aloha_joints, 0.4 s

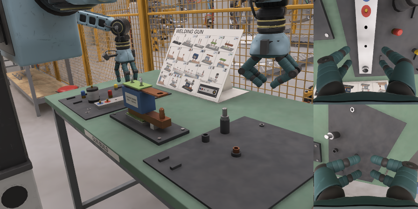R joints 89 73 -97 100 -92 82 -82, 461 -383 165, 0 0 -100, 32 -95 0, 18, tips 19 -17 109, 19 17 109, -19 17 109, -19 -17 109. L joints 80 64 -101 111 -102 73 135, 424 268 88, -1 0 -100, 8 100 0, 69, tips 19 43 131, 19 -42 131, -19 -43 131, -19 42 131. Torso joints 803. Base. Camera -129 -778 381, 52 79 -33, 81 -58 -9
[1.392, 1.109, -1.762, 1.932, -1.773, 1.278, 2.352, 0.62, 0.019, 0.043, 0.131, 0.019, -0.042, 0.131, -0.019, -0.043, 0.131, -0.019, 0.042, 0.131, 1.549, 1.282, -1.692, 1.737, -1.602, 1.428, -1.436, 0.16, 0.019, -0.017, 0.109, 0.019, 0.017, 0.109, -0.019, 0.017, 0.109, -0.019, -0.017, 0.109, 0.803, 0.000, 0.000, 0.000]

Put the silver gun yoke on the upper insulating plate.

[1.325, 1.077, -1.788, 1.884, -1.834, 1.200, 2.361, 0.63, 0.019, 0.043, 0.131, 0.019, -0.043, 0.131, -0.019, -0.043, 0.131, -0.019, 0.043, 0.131, 1.549, 1.283, -1.692, 1.738, -1.601, 1.428, -1.437, 0.16, 0.019, -0.017, 0.109, 0.019, 0.017, 0.110, -0.019, 0.017, 0.110, -0.019, -0.017, 0.109, 0.803, 0.000, 0.000, 0.000]
